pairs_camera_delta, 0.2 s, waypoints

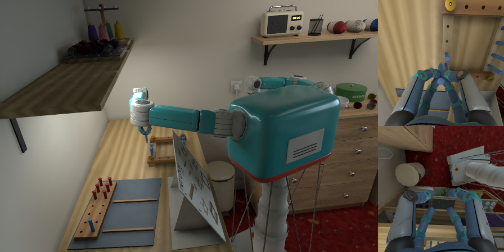R 360 -42 1515, 5 91 42, -55 37 -74, 40, tips 0 -27 123, 27 0 123, 0 26 123, -26 0 123. L -231 34 1403, 5 89 44, 63 -37 68, 7, tips 0 10 122, 10 0 122, 0 -10 122, -10 0 123. Base. Camera 792, -5 -90 -44

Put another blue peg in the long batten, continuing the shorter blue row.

R: rotation rx=-0.1 ry=+0.0 rz=+0.0 grip=+1 thumb thumb_x=+0 thumb_y=+0 thumb_z=+0 index index_x=+0 index_y=+0 index_z=+0 middle middle_x=+0 middle_y=+0 middle_z=+0 ring ring_x=+0 ring_y=+0 ring_z=+0 | L: position x=+12 y=-10 z=+36 rotation rx=+0.1 ry=+0.2 rz=+0.6 grip=-7 thumb thumb_x=+0 thumb_y=-14 thumb_z=-8 index index_x=-23 index_y=+0 index_z=-16 middle middle_x=+0 middle_y=+19 middle_z=-12 ring ring_x=+24 ring_y=+0 ring_z=-16 | base forward=+0 left=+0 turn_left=+0.0
